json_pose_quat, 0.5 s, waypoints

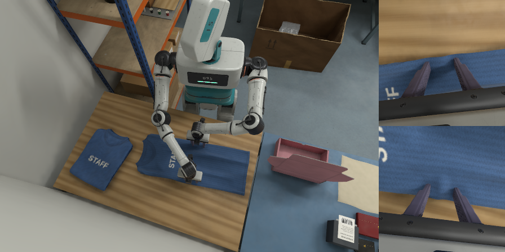R 576 -43 16, 0 0 -100, 6 100 0, 55. L 350 -29 16, -1 0 -100, 6 100 0, 58. Base. Camera 835 65 1397, -40 -11 -91, -14 99 -6
{"right": {"position": [0.576, -0.043, 0.016], "rotation": [0.000, -0.032, -0.999, 0.000], "gripper": 0.055}, "left": {"position": [0.350, -0.029, 0.016], "rotation": [0.002, -0.029, -1.000, 0.002], "gripper": 0.058}, "base": [0.000, 0.000, 0.000]}

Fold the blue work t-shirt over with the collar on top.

{"right": {"position": [0.576, -0.043, 0.012], "gripper": 0.047}, "left": {"position": [0.350, -0.030, 0.012], "rotation": [0.005, -0.030, -1.000, -0.001], "gripper": 0.047}}
